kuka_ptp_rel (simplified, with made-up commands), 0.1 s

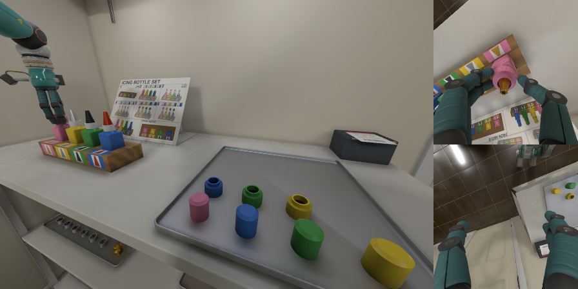R joints -15 141 45 87 -44 97 117, 398 -316 367, 0 0 -100, 0 100 0, 126, tips 0 -75 146, 12 74 147, -12 74 147. L joints 13 112 -45 51 -44 75 24, 229 788 125, 2 0 -100, 25 97 0, 40, tips 0 30 146, 12 -28 147, -12 -27 146. Torso joints 473. Base. Head 39 20. Camera 180 59 206, 73 59 -34, 63 -78 0

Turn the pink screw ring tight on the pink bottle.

L: PTP_REL {A1 -0.40, A2 0.18, A3 -0.01, A4 0.12, A5 0.57, A6 -0.21, A7 11.69}
L: GRIP(39.6)
